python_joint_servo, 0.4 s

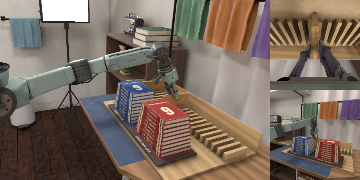R joints -35 91 72 60 -71 -82 -22, 980 78 112, 44 0 -90, 0 100 0, 23. Torso joints 604. Base. Camera 339 -748 526, 42 83 -36, 90 -43 5
arm.servo_j([-0.618, 1.589, 1.258, 1.039, -1.246, -1.431, -0.391])
arm.gripper.move(0.023)
torso.move(0.604)
base.move(0.000, 0.000, 0.000)

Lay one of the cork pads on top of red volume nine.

arm.servo_j([-0.617, 1.587, 1.259, 1.038, -1.244, -1.429, -0.390])
arm.gripper.move(0.007)
